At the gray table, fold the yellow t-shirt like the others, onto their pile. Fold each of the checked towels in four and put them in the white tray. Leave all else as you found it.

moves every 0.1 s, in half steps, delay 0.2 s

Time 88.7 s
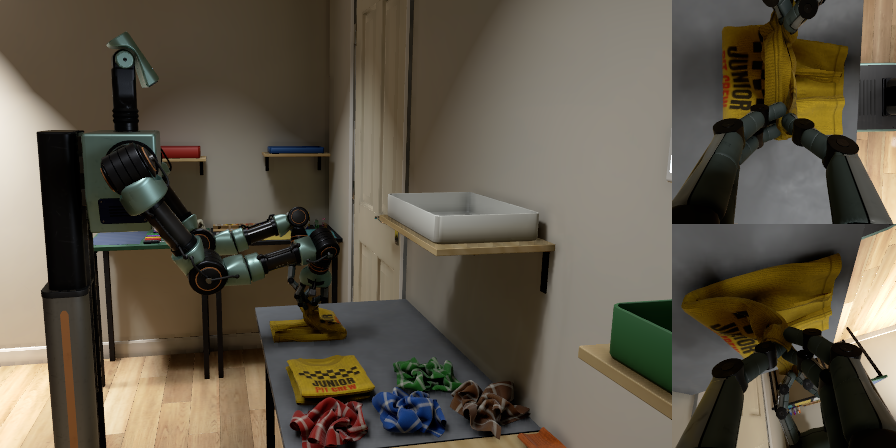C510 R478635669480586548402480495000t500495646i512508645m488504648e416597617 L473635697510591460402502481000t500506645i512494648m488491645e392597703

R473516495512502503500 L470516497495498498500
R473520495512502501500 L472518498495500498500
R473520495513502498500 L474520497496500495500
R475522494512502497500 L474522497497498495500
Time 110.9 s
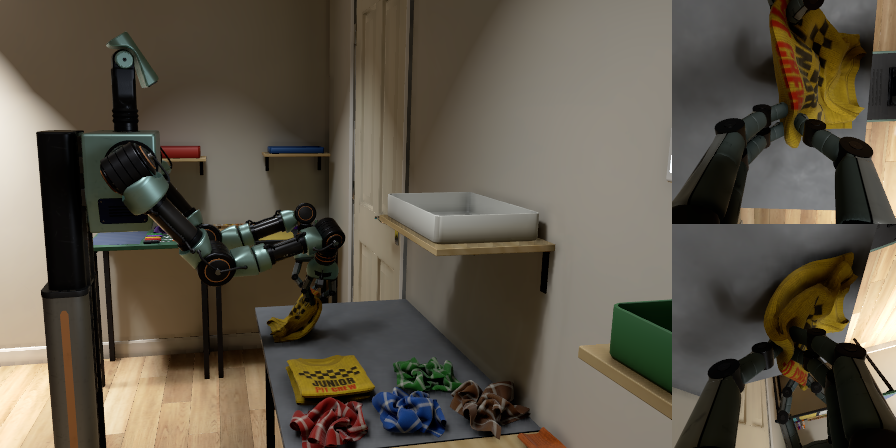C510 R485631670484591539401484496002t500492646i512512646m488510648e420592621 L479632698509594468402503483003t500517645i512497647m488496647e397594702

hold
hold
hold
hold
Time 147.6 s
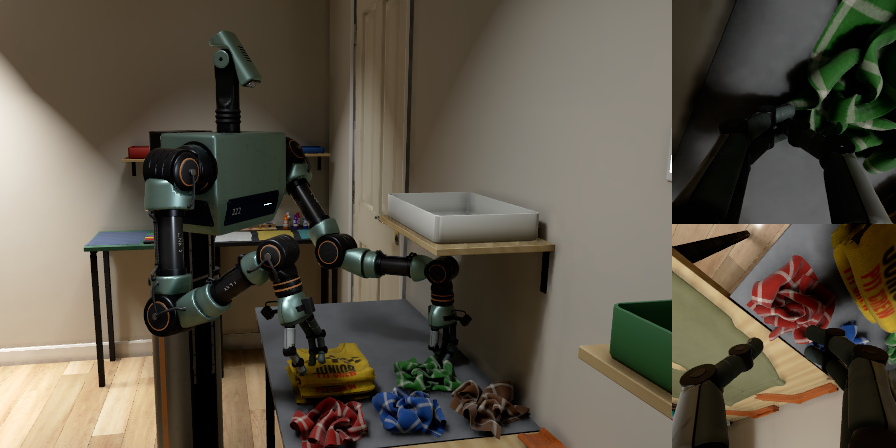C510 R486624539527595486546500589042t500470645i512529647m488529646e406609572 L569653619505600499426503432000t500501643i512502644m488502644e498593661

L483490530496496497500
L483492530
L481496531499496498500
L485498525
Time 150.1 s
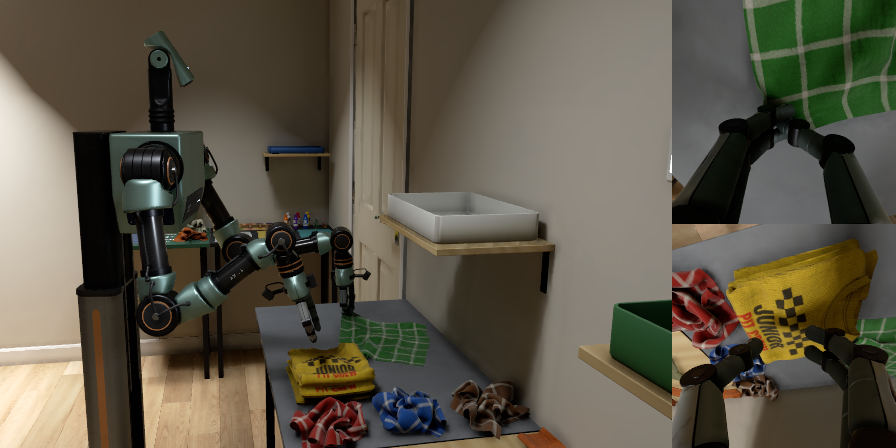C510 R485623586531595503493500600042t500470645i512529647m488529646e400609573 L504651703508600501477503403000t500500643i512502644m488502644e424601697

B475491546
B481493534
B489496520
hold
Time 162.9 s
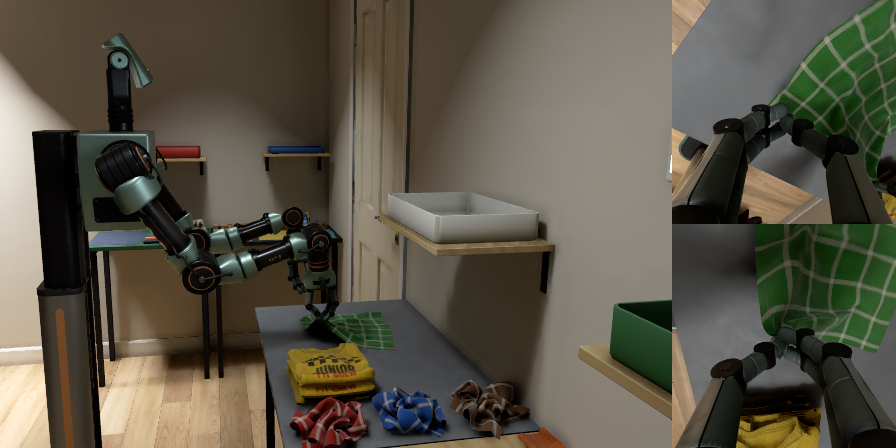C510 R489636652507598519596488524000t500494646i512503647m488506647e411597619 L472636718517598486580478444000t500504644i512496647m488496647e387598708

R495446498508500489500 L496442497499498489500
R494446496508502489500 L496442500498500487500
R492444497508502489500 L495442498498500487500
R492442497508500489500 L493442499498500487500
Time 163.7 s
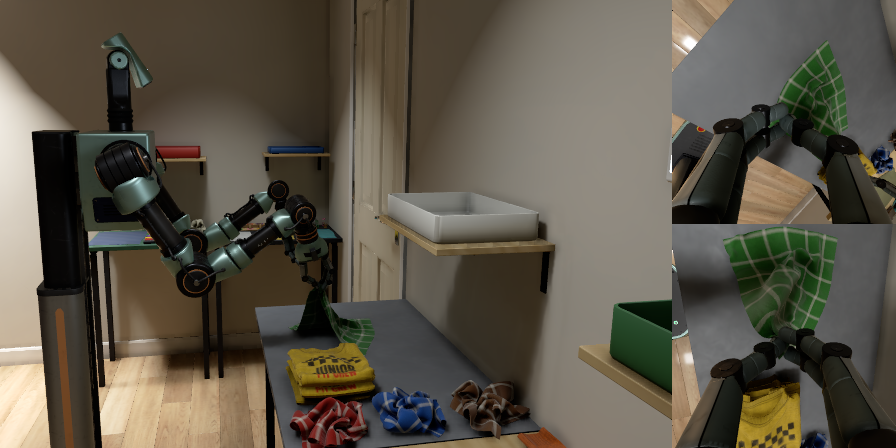C510 R488613652523593530593470521000t500493646i512503647m488506647e408599618 L471612717535592485575463446000t500504644i512496647m488496647e385599707

R488444497508500489500 L488442499498500486500
R489444496510500489500 L488444497498498486500
R488444494509502487500 L488444497499498485500
R489452496508502489500 L489452496500500487500
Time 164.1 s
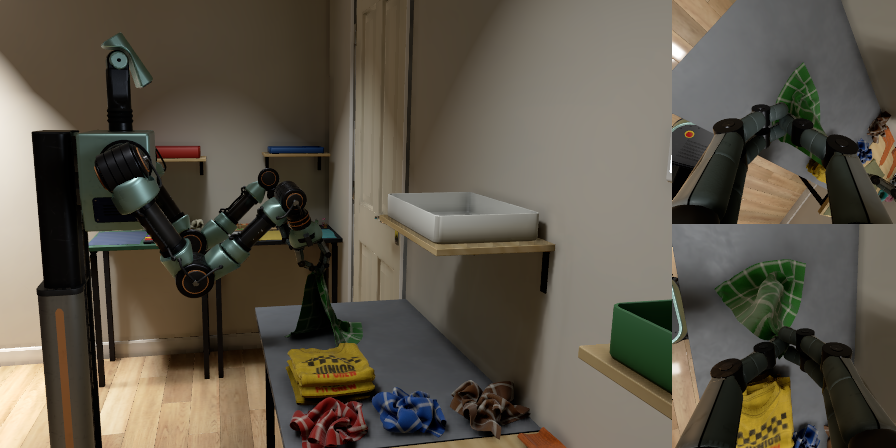C510 R486601651530588536591462518000t500493646i512503647m488506647e407599618 L469600717544588484571454447000t500504644i512496647m488496647e385599707

R493472499 L492472497499500494500
hold
hold
hold
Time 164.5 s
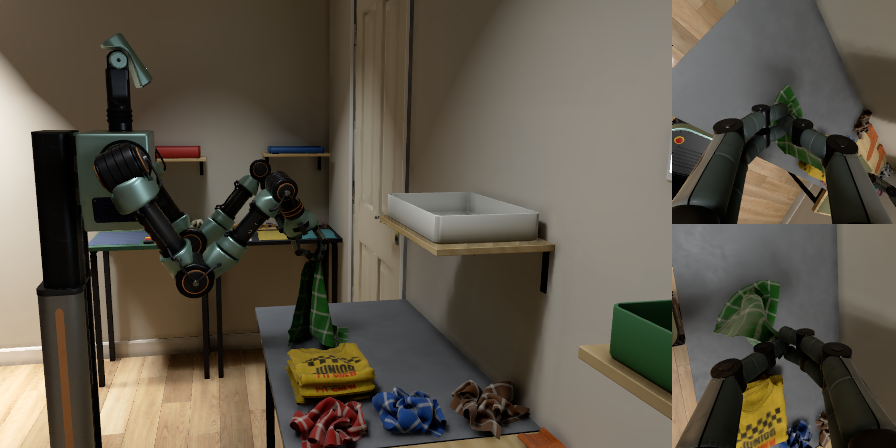C510 R485593651536585539588456515000t500493646i512503647m488506647e408599618 L468592716551585484568449447000t500504644i512496647m488496647e385599706

hold
hold
hold
hold
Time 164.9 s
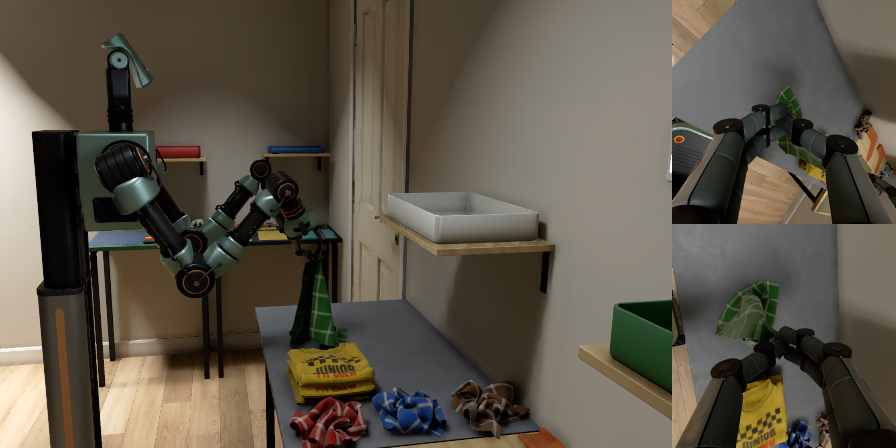C510 R485593651536585539588456515000t500493646i512503647m488506647e408599618 L468592716551585484568449447000t500504644i512496647m488496647e385599706

hold
hold
hold
hold
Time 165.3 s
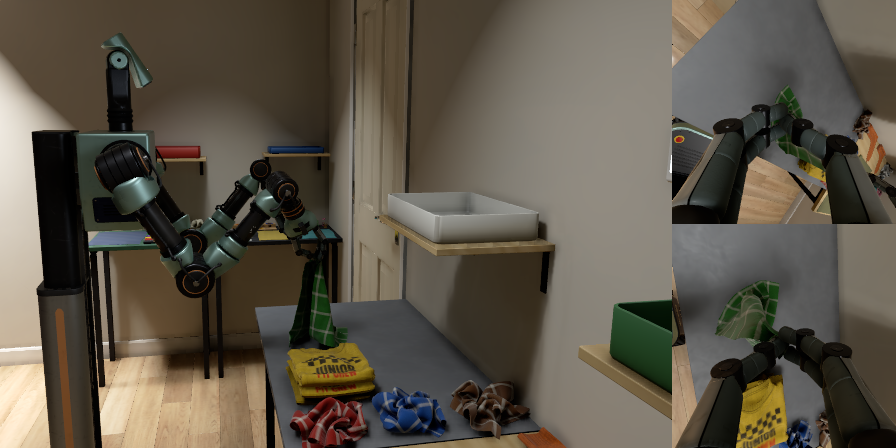C510 R485593651536585539588456515000t500493646i512503647m488506647e408599618 L468593716551585484568449447000t500504644i512496647m488496647e385599706

hold
hold
hold
hold
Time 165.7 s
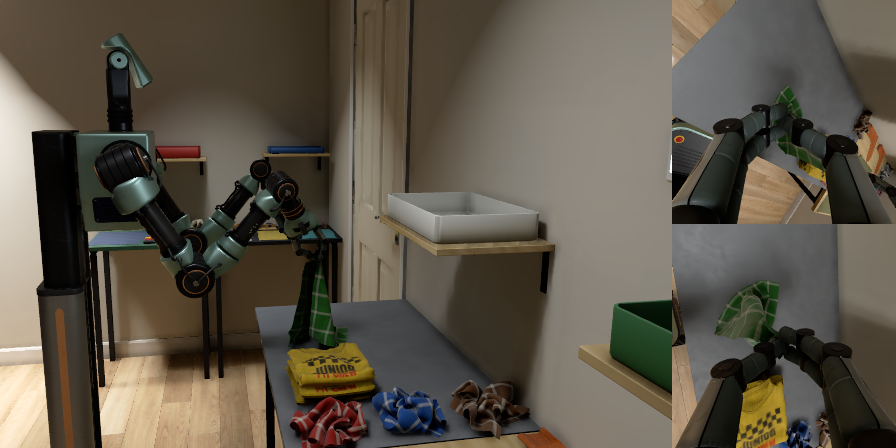C510 R485593651536585539588456515000t500493646i512503647m488506647e408599618 L468593716551585484568449447000t500504644i512496647m488496647e385599706

hold
hold
hold
hold
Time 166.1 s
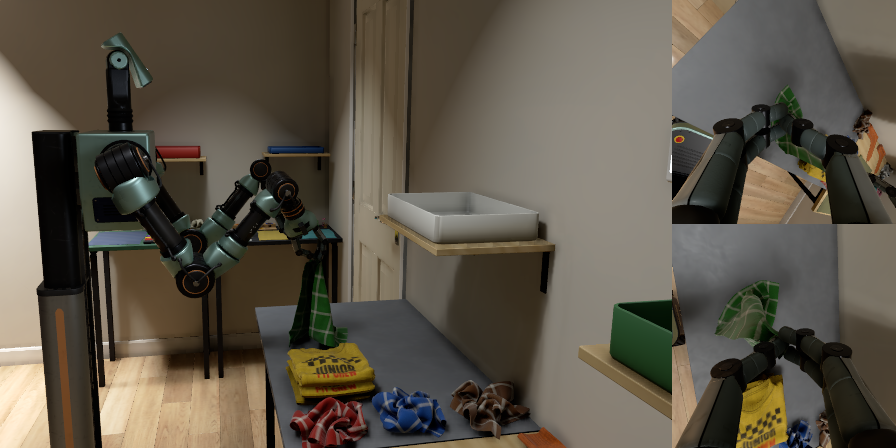C510 R485593651536585539588456515000t500493646i512503647m488506647e408599618 L468593716551585484568449447000t500504644i512496647m488496647e385599706

hold
hold
hold
hold
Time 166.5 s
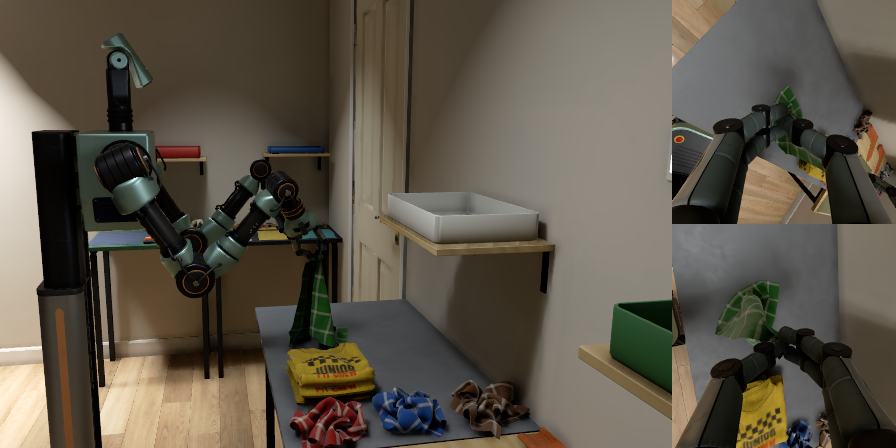C510 R485593651536585539588456515000t500493646i512503647m488506647e408599618 L468593716551585484568449447000t500504644i512496647m488496647e385599706

hold
hold
hold
hold
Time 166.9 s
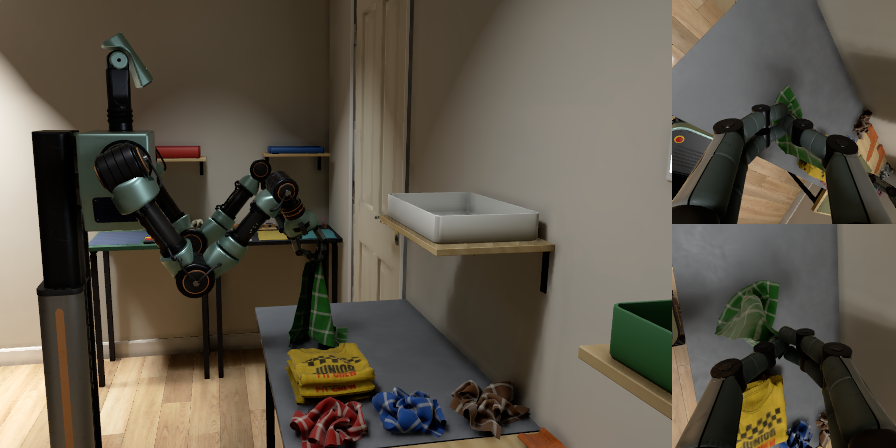C510 R485593651536585539588456515000t500493646i512503647m488506647e408599618 L468593716551585484568449447000t500504644i512496647m488496647e385599706

hold
hold
hold
hold
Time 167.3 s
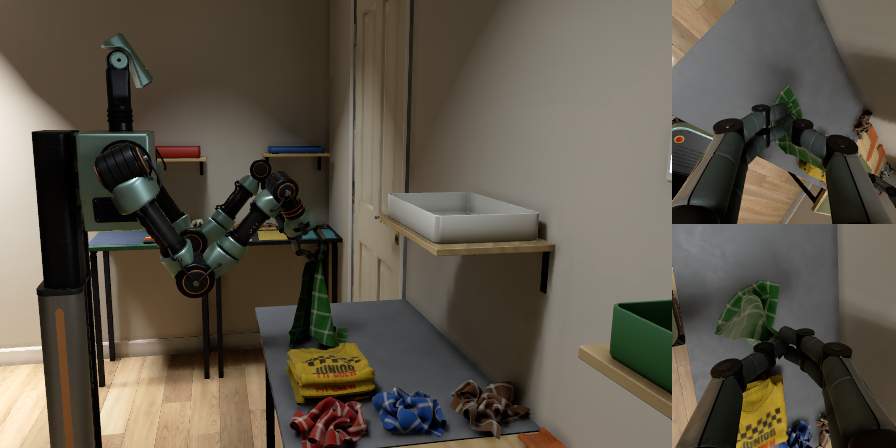C510 R485593651536585539588456515000t500493646i512503647m488506647e408599618 L468593716551585484568449447000t500504644i512496647m488496647e385599706

hold
hold
hold
hold
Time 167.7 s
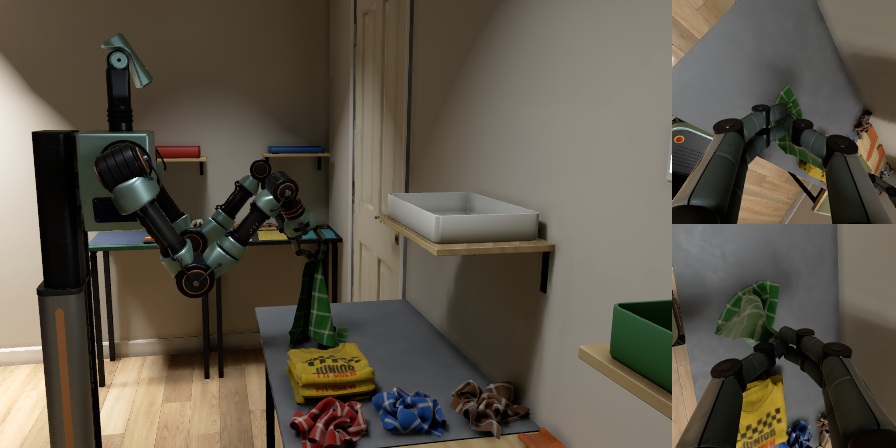C510 R485593651536585539588456515000t500493646i512503647m488506647e408599618 L468593716551585484568449447000t500504644i512496647m488496647e385599706

hold
hold
hold
Li500503499
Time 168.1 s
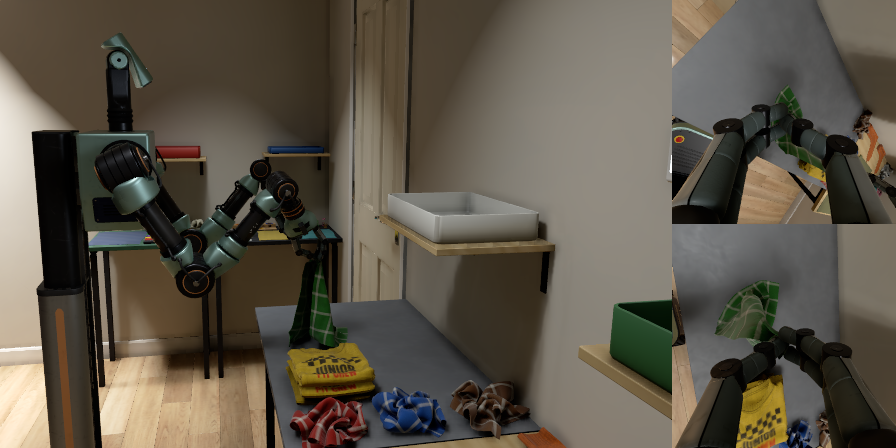C510 R485593651536585539588456515000t500493646i512503647m488506647e408599618 L468593716551585484568449447000t500504644i512496647m488496647e385599706

hold
hold
Li500502499
hold
hold
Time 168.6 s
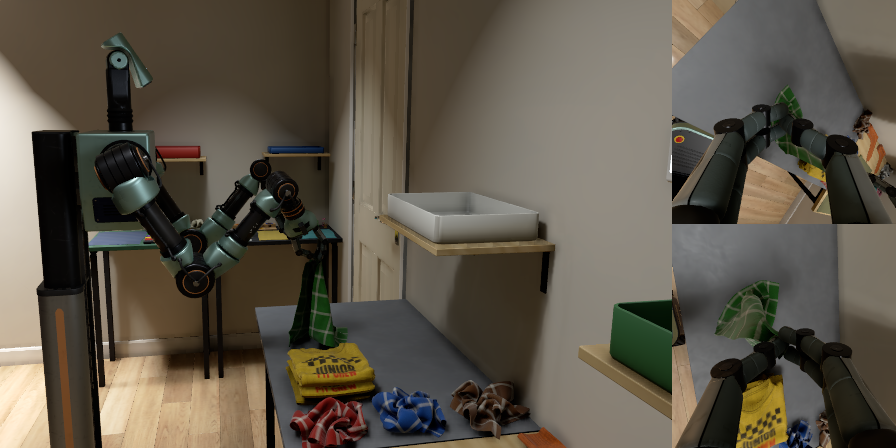C510 R485593651536585539588456515000t500493646i512503647m488506647e408599618 L468593716551585484568449447000t500504644i512496647m488496647e385599706

hold
R505482520511498504500 L490508516504506500500t500501500i500501499m500500499
R514468538518496509500 L483516530507512501500t500508501i500494500m500493500
R519462549521498512500 L480520538508516503500t500517501i500486500m500485500
R519464549522498514500 L480520538508516503500t500518501i500483500m500483500
R518464551522498514500 L480520536510516502500
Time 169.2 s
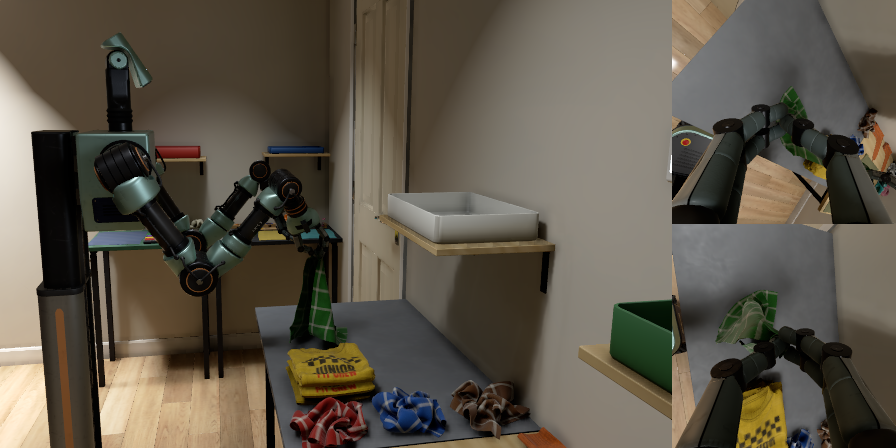C510 R486590655532583545589458514000t500493646i512503647m488506647e412597618 L466594719550585484566451443000t500506644i512495646m488495646e383600711

R516466552522498514500 L479520534512518501500
R515472555521500512500 L480520534512520501500
R516476557521500512500 L481522535512520503500
R517484559522500514500t500514493 L481520535512520503500
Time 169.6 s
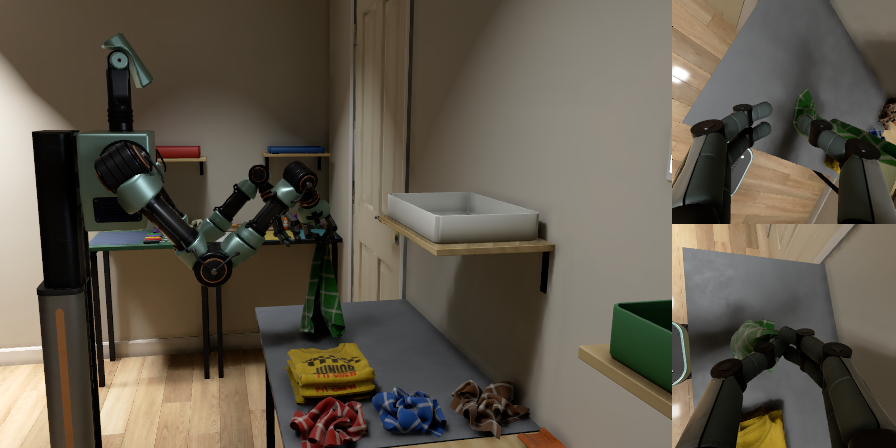C510 R490584666524578558593465509000t500493646i512503647m488506647e419592619 L463599727546587484559456433027t500523645i512479646m488479646e378601722

R517490559520502515500 L482520533512520501500
R515496559519502513500t500515492i500489494m500489495 L484518532512522501500
R510496559517502512500t500514493i500490495m500490496 L485518529512522503500
R510498559518504514500 L484518527514524502500
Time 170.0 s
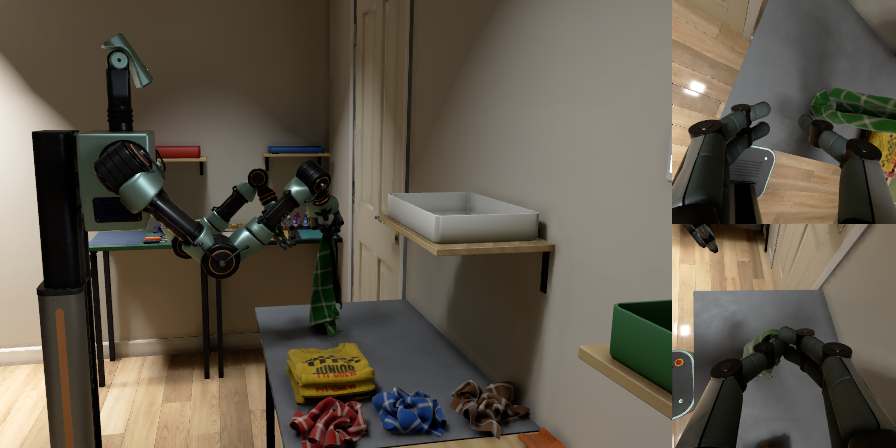C510 R494580678516571569596474504000t500493646i512503647m488506647e424587622 L459604734543589485549463421028t500523645i512478646m488478646e373602731

R511500561518504514500 L486518527514524502500
R511502561518504514500 L486516527514526502500
R510502559515504513500 L487516524513526500500
R509504560515506513500 L486516522513526500500
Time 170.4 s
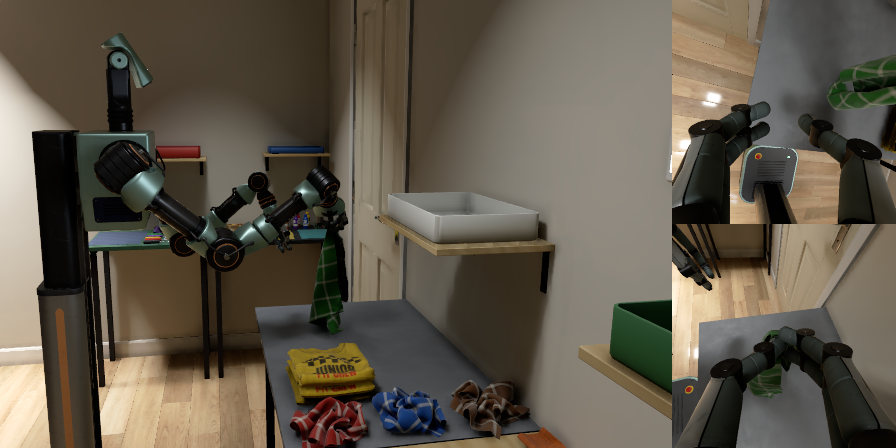C510 R497580692511563577599483499000t500493646i512503647m488506647e425584626 L456608741539591487535472411028t500523645i512478646m488478646e370601737

R507504561514506511500 L488514521516526501500
R507508561513506514500 L487514519516526501500
R506506555510506513500 L490512516514524502500
R503504534508504507500 L494508510509516500500
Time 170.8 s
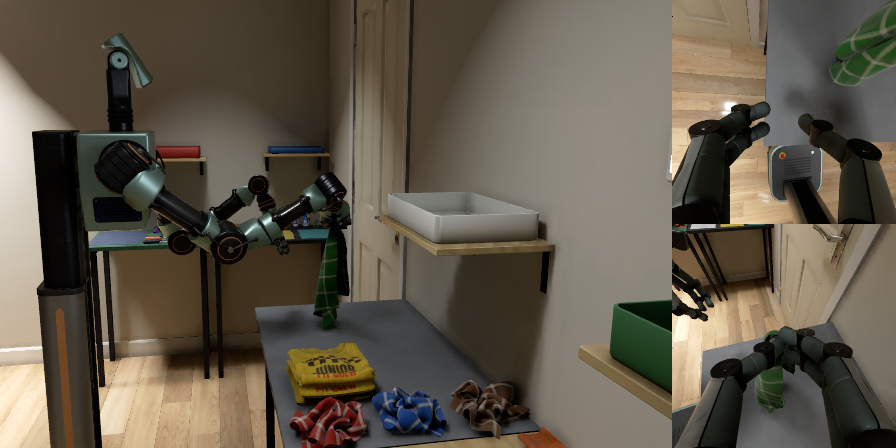C510 R499581705508556583600493495000t500493646i512503647m488506647e426580631 L454612746536593489517482403028t500523645i512478646m488478646e367600741

hold
R498498496 L497498499
hold
hold
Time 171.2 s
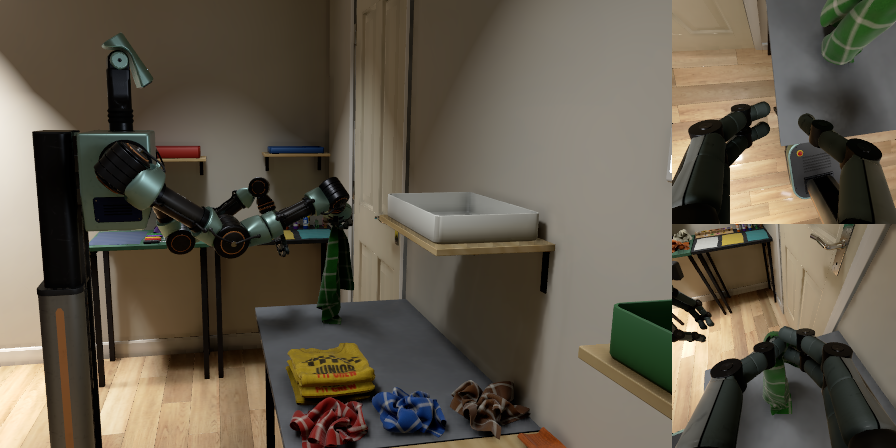C510 R501583713507552585600499492000t500493646i512503647m488506647e427577633 L453614749534593491506488401028t500523645i512478646m488478646e365600743

hold
hold
hold
hold
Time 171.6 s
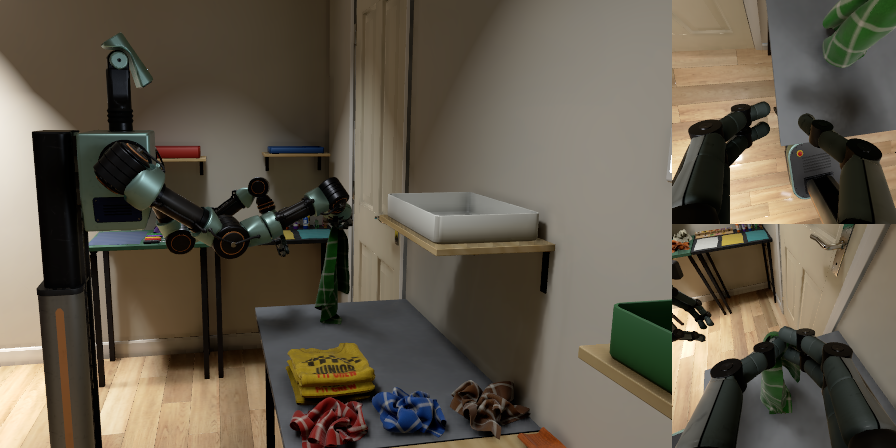C510 R501582713507552585600499492000t500493646i512503647m488506647e427577633 L453614749535593491506488401028t500523645i512478646m488478646e365600743

hold
hold
hold
hold
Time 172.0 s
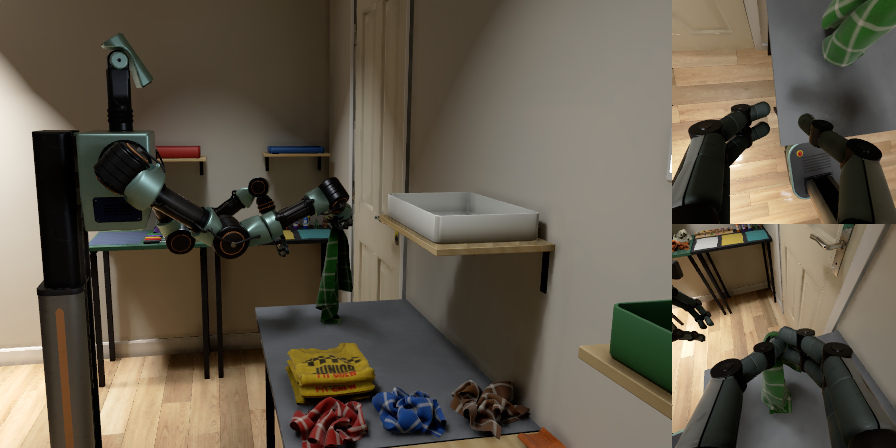C510 R501582713507552585600499492000t500493646i512503647m488506647e427577633 L453614749535593491506488401028t500523645i512478646m488478646e365600743

hold
hold
hold
hold
